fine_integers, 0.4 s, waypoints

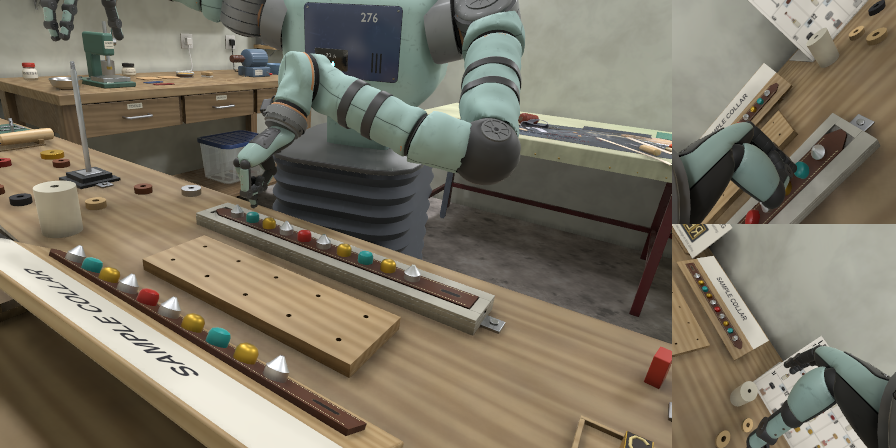R 441 -276 277, 0 0 -100, 100 0 0, 81, tips 13 -10 103, 18 89 104, 3 90 105. L 403 -39 53, 0 0 -100, -97 26 0, 0, tips 18 -37 67, 15 -38 104, 5 -36 63. Camera 982 290 299, -87 -30 -39, -34 94 6
44096,-27610,27655,-22201,-22213,13,8060,1260,-1034,10330,1783,8898,10428,339,8962,10529,40289,-3939,5267,19150,-24902,35,0,1817,-3698,6737,1490,-3842,10395,492,-3629,6288

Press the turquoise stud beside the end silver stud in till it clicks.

44140,-27710,27565,-22200,-22211,38,8060,1258,-1031,10331,1785,8896,10429,337,8961,10529,40276,-3902,3766,19154,-24910,-32,0,1816,-3727,6718,1490,-3848,10464,491,-3628,6277
